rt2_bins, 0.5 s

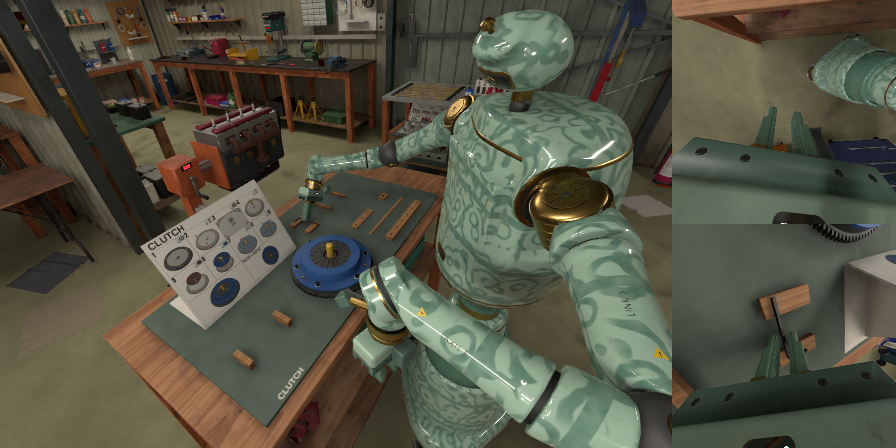R 565 -384 35, 28 42 -86, 49 71 50, 13. L 347 349 208, 0 0 -100, -79 -62 0, 21. Base. Camera 399 642 750, 4 -80 -59, -100 0 -7

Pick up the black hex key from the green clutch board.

0 128 129 125 127 129 128 254 128 128 128 128 128 128 206 128 128 128
